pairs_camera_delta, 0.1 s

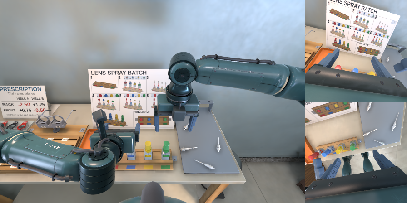R 69 85 446, 0 77 63, 100 0 0, 98. L -104 86 459, -1 -21 98, 100 -1 1, 98. Base. Head 0 40. Camera 1363, 0 -76 -64

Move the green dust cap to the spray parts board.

R: position x=-7 y=+20 z=+17 rotation rx=+0.0 ry=-0.4 rz=-0.3 grip=-40 | L: position x=+15 y=+18 z=+1 rotation rx=+3.0 ry=+0.0 rz=+0.0 grip=-40 | base forward=+0 left=+0 turn_left=+0.0 | head pan=-0.1 tilt=+0.0
